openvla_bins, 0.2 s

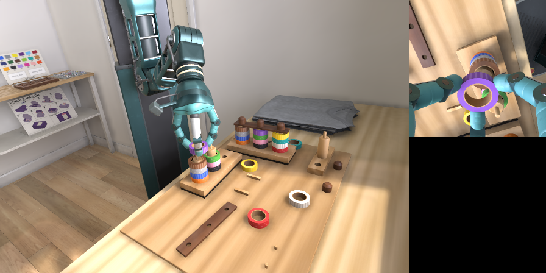R -16 20 625, 10 89 44, -6 -44 90, 40, tips 0 -28 152, 25 14 152, -24 14 152. Base. Camera 436, -10 -89 -45

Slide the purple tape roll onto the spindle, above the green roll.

142 115 151 127 123 125 43 128 128 128 128 128 128 128 128 128 128 128 128
